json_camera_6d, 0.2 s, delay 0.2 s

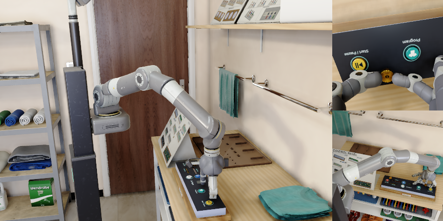R 186 334 1314, 4 95 31, 4 -31 95, 15, tips 0 -21 158, 30 95 178, 0 18 160, -30 126 155. Base. Camera 738, -4 -97 -26
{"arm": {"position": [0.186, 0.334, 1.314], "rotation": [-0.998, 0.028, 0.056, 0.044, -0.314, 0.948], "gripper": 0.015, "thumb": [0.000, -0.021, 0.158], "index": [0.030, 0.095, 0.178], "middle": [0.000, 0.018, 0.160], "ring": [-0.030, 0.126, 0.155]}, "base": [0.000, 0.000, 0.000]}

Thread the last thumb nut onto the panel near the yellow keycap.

{"arm": {"position": [0.186, 0.335, 1.313], "rotation": [-0.642, -0.171, 0.747, 0.756, -0.303, 0.580], "gripper": 0.001, "thumb": [0.000, -0.014, 0.154], "index": [0.030, 0.097, 0.176], "middle": [0.000, 0.006, 0.155], "ring": [-0.030, 0.126, 0.155]}, "base": [0.000, 0.000, 0.000]}
